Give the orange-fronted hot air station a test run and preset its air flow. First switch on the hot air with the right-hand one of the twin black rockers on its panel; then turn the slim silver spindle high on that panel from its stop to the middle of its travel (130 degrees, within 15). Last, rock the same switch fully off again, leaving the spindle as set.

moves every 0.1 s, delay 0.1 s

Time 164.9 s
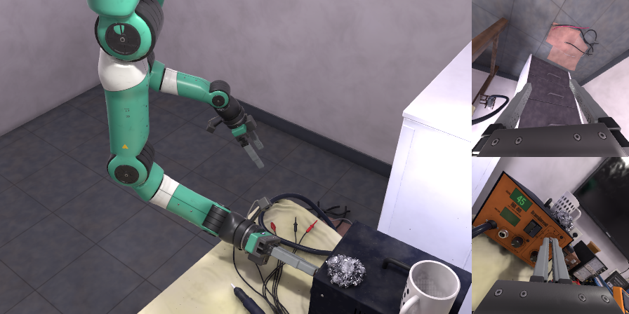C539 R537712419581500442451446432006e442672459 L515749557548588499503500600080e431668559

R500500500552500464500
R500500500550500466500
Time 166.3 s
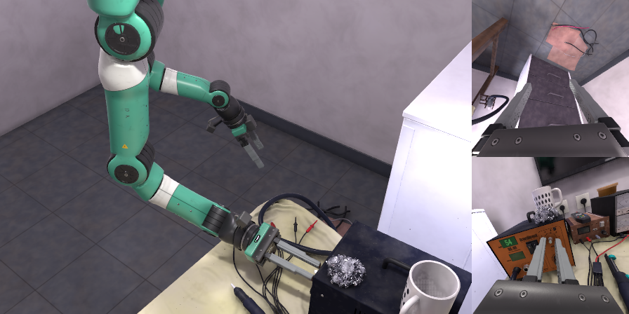C539 R537712419582500442446538424018e442672459 L515749557548588499503500600080e431668559

R493502507491500506500
R494505512489500508500
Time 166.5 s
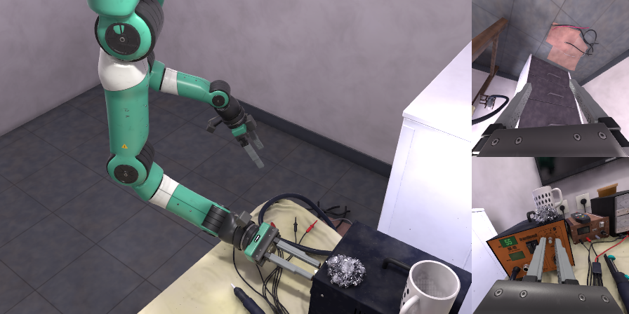C539 R537712419582500442446536424018e442672459 L515749557548588499503500600080e431668559

R499509515488500509482
R507511515487500509500
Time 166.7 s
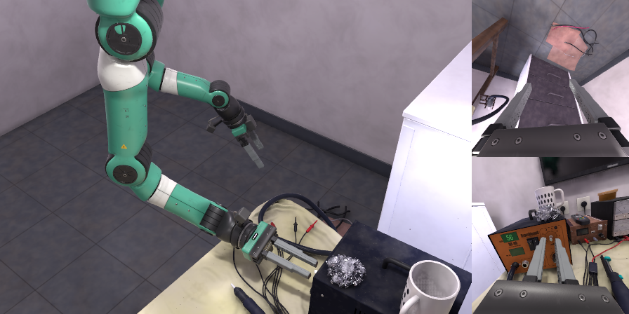C539 R535713421582500442444528422018e441671459 L515750557548588499503500600080e431668559

R513511512487500509500
R515508506487500509500
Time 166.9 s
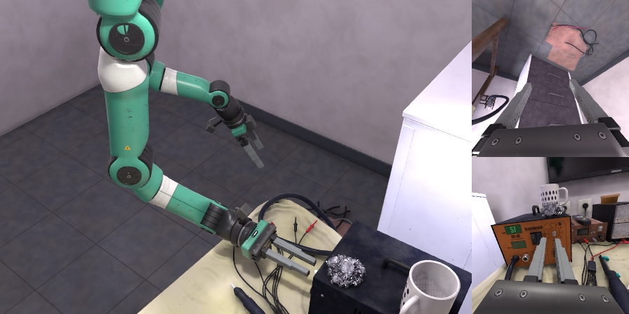C539 R536715424582500442443519420010e444672458 L515750557548588499503500600080e431668559

R514506500488500508500
R511504496492500506500
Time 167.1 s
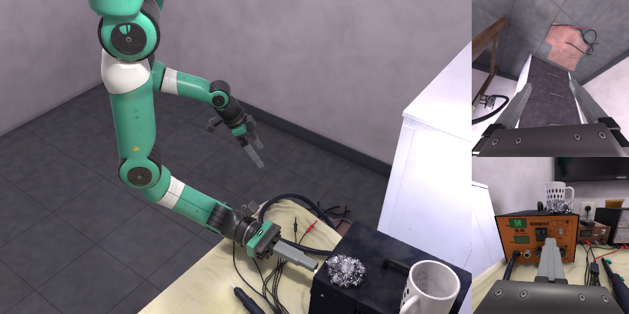C539 R539717425582500442442509419000e448672458 L515749557548588499502500600080e431668559

R510504494
R508503495
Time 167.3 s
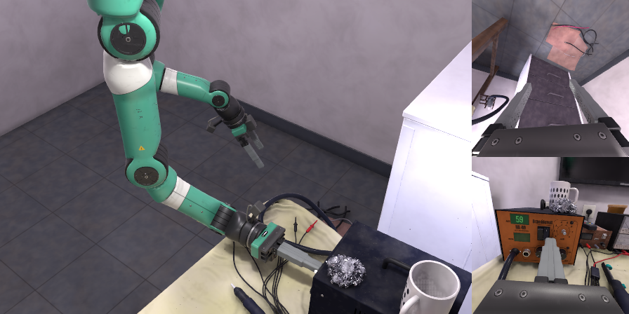C539 R541718425582499442442501418000e451672458 L515749557548588499503500600080e431668559

R506502496
R505501497
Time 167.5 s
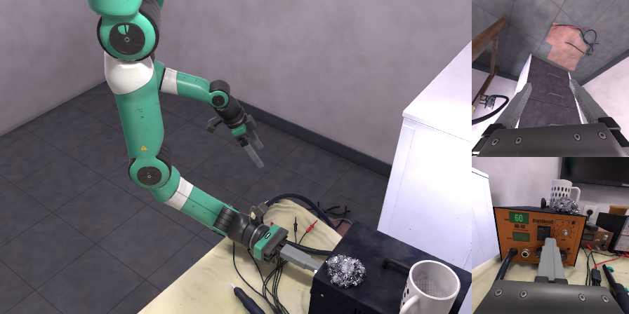C539 R542718424582500442442500418000e453672459 L515749557548588499503500600080e431668559

hold
hold
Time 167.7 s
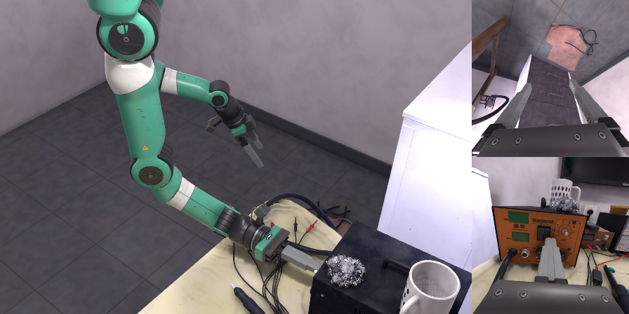C539 R543718424582500442442500418000e454672459 L515750557548588499503500600080e431668559

hold
R496499502
R489497508
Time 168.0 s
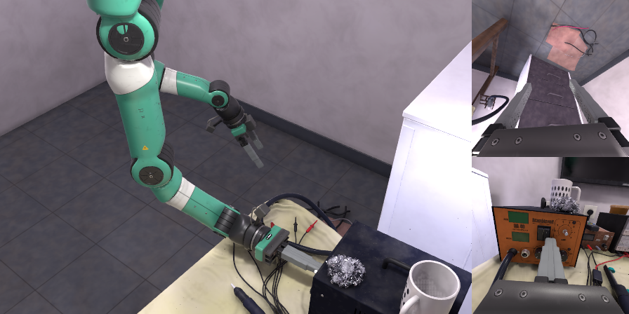C539 R543718424582500442442500418000e454672459 L515750557548588499503500600080e431668559

R479494515
R471492520500500500540
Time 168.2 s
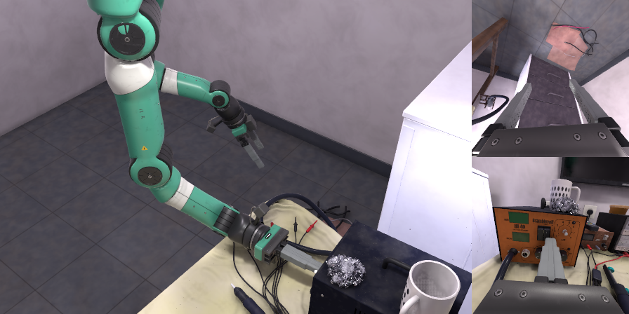C539 R542718424582500442442500418000e452672458 L516749557548588499503500600080e431668559

R469492521500500500540
R471492520500500500540
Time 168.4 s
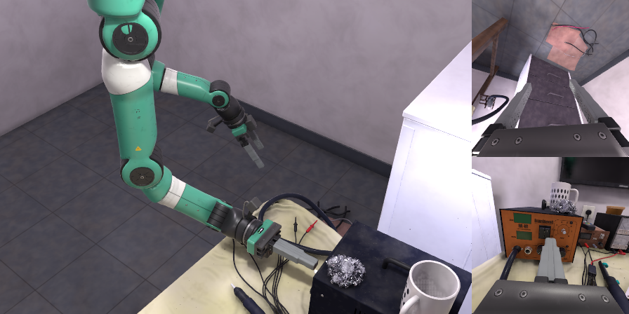C539 R537717428582500442442500418000e446672457 L515750557548588499503500600080e431668559

R476494517500500500540
R481496513500500500540
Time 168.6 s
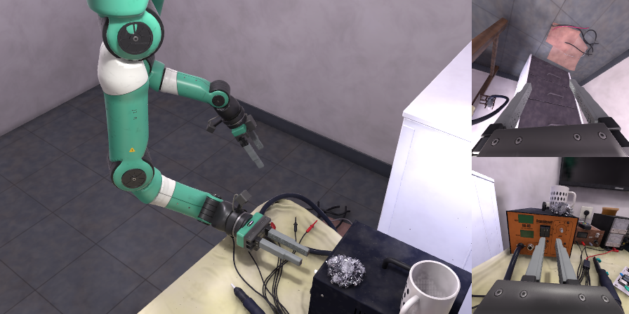C539 R531715432582500442442500418028e442671455 L515750557548588499503500600080e431668559

R489498507500500499538
hold
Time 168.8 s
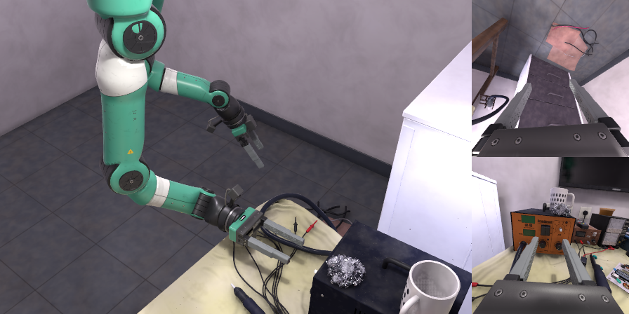C539 R528714434582501442442500418057e440671452 L515750557548588499503500600080e431668559

hold
hold
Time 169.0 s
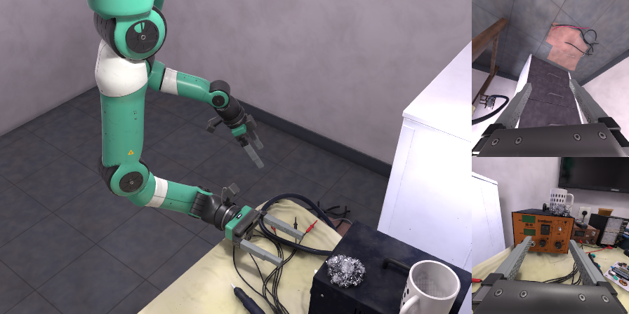C539 R526714435582500442442500418080e440671451 L515749557548588499503500600080e431668559

hold
hold
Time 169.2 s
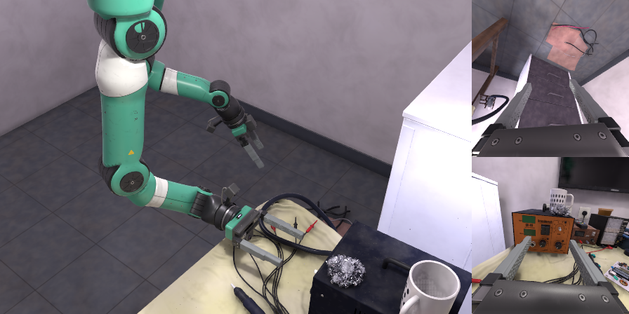C539 R526714435582500442442500418080e440671451 L515749557548588499503500600080e431668559

hold
hold
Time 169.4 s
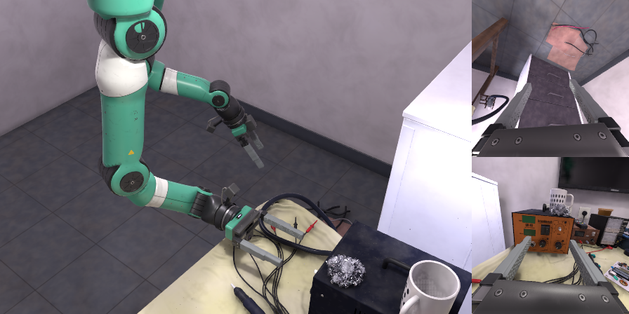C539 R526714435582500442442500418080e440671451 L515749557548588499503500600080e431668559

hold
hold
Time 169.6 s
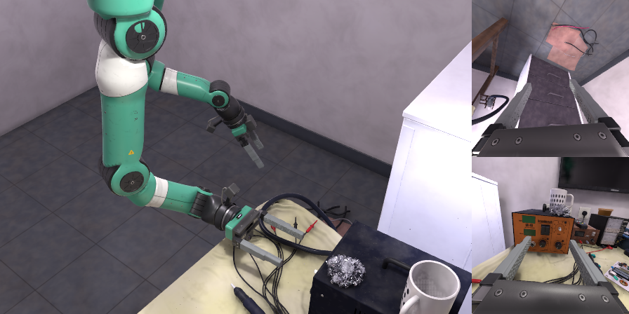C539 R527714435582500442442500418080e440671451 L515749557548588499503500600080e431668559

hold
hold
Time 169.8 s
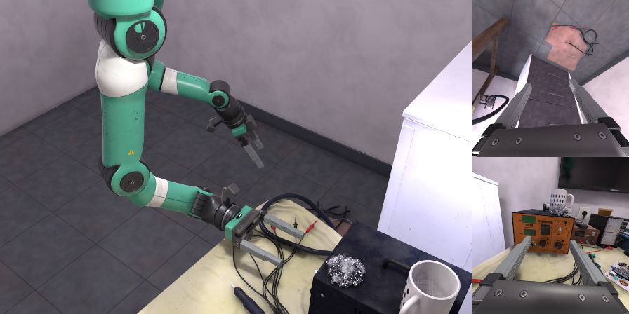C539 R527714435582500442442500418080e440671451 L515749557548588499503500600080e431668559

done
